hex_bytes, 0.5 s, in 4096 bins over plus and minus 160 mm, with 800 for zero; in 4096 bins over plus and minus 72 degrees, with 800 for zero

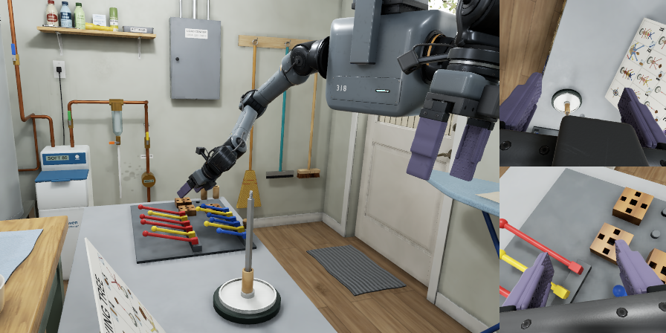R -203 425 1297, -61 68 40, 54 0 84, 74. L 262 116 486, -16 99 -1, -84 -14 -53, 94. Base. Camera 550, 1 24 97, 100 -4 0

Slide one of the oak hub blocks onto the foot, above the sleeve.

9F3B31BB45517F9A86363800800800800800800000800800800
